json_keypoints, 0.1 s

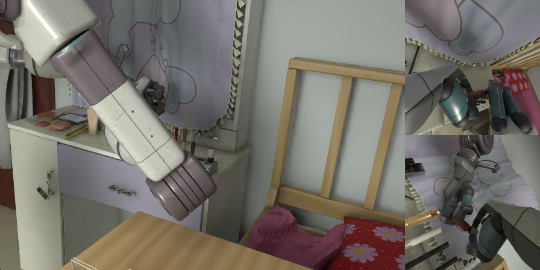R 674 -96 189, 82 -36 -44, 57 45 69, 5, tips 25 39 133, 28 74 135, 9 55 78. L 651 -44 150, -41 -80 -44, -83 11 55, 5, tips 25 -39 133, 27 -74 135, 9 -56 78. Base. Camera -440 -879 551, 82 46 -33, 51 -86 8
{"right": {"points": [575.4, -52.8, 241.8, 666.8, -102.1, 180.3, 681.1, -90.7, 197.5], "thumb": [24.6, 39.1, 133.0], "index": [27.8, 73.8, 134.9], "middle": [9.0, 55.4, 78.2]}, "left": {"points": [700.0, 51.2, 203.4, 640.7, -43.0, 157.0, 661.4, -45.9, 143.1], "thumb": [25.2, -39.4, 132.6], "index": [26.7, -74.3, 134.6], "middle": [8.6, -55.7, 78.3]}, "base": [0.0, 0.0, 0.000]}

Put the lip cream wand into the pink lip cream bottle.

{"right": {"points": [576.1, -53.1, 240.6, 668.5, -102.0, 180.9, 680.0, -92.9, 194.5], "thumb": [27.0, 52.0, 127.8], "index": [29.7, 60.0, 127.8], "middle": [9.0, 55.4, 78.1]}, "left": {"points": [700.0, 50.7, 203.7, 642.8, -43.8, 155.9, 659.3, -46.1, 144.9], "thumb": [27.8, -52.4, 127.5], "index": [28.9, -61.6, 128.5], "middle": [8.5, -55.7, 78.2]}, "base": [0.1, 0.0, 0.000]}
